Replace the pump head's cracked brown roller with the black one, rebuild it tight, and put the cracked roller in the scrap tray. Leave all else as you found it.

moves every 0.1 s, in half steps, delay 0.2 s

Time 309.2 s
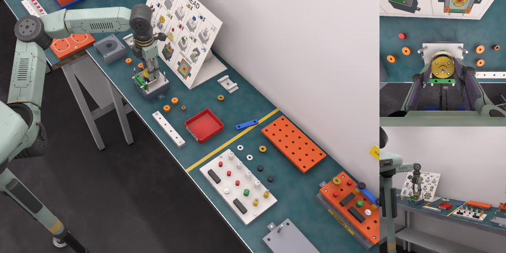C556 R455761491500600500559500419050e365709486

R500502500500502500514
hold
hold
hold
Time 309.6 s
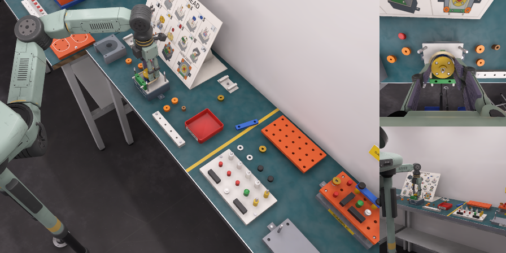C556 R455761491500600500558500419053e365709486

hold
hold
R500490500
R500474500
R500464500
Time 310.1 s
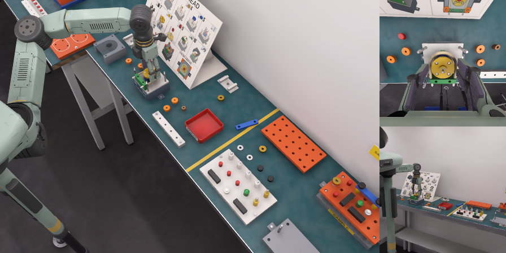C556 R455761491500600500558500418064e365709486

R500464500
R500474500
hold
hold
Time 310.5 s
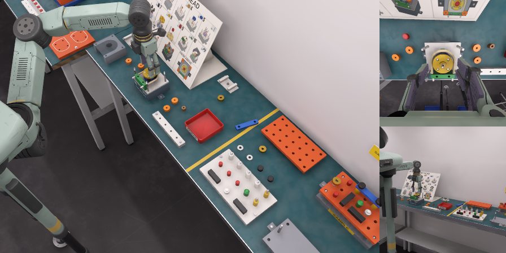C556 R455754491500600500558500418064e366706485

hold
R498482500500500500466
R497466509
R496466537
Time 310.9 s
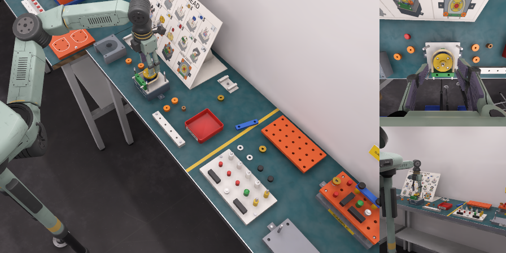C556 R455753491500600500558500419064e366705485

R493476568
R488488589500498500500
R487500597
R487520597
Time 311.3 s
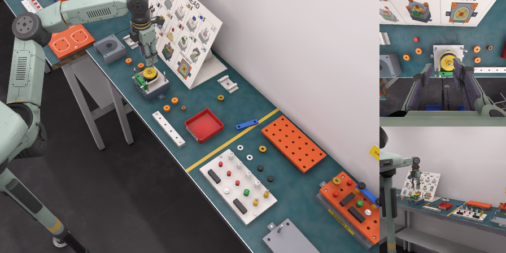C556 R454747498500600500558500418043e367704484

R488538591
R491564570
R495582545
R498584523
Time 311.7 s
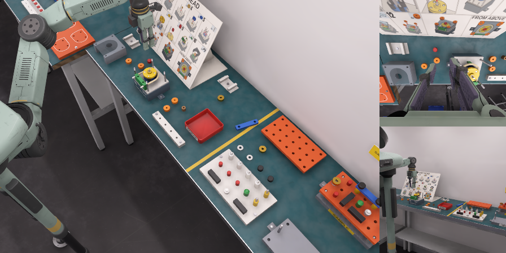C556 R451750519500600499559499419030e370708486

R499574508
R500550500
R500532500
R500516500
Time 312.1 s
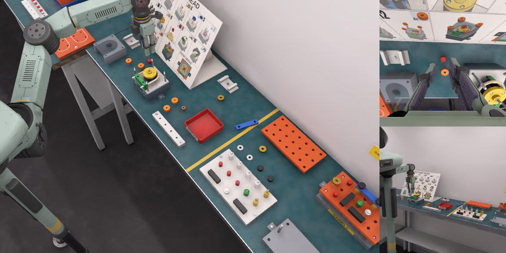C556 R450767526500600499559500419030e369716489

R500506500
hold
hold
hold
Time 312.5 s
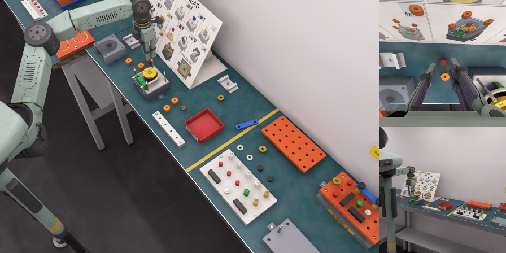C556 R450772526500600500559500419030e368718489

R502512500
R502526498
R502536498
R500534498
R500528498
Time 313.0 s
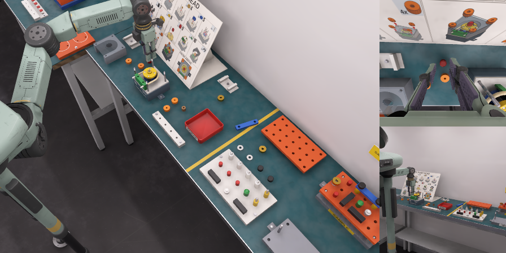C556 R450775525500600500559500419030e368720489

R500520500
hold
hold
R500500500
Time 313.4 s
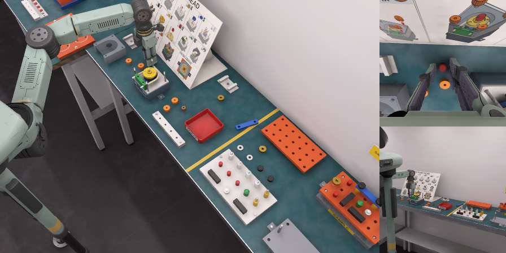C556 R450781525500600500559500419030e367723490

hold
R500500500500500500484
hold
hold
hold
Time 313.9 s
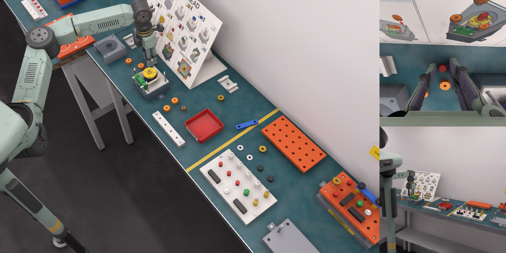C556 R450781525500600500559500419028e367723490

hold
hold
R500498500
R500484500
R500464500
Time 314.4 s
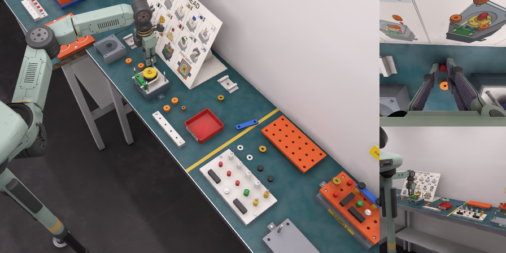C556 R450781525500600500559500419016e367723490

R500438500
R500420500
R501408496
R502404488
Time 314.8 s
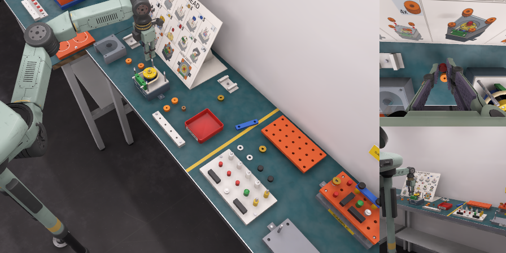C556 R450771525500600500559500419016e368719489

R505410467
R507426444
R510452423
R510476409
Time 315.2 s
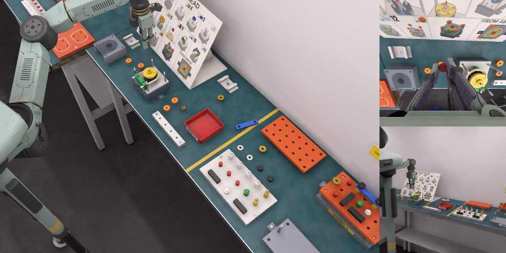C556 R451751520500600500559500419016e369709486

R511492405
R511500405
R510516423
R506530446
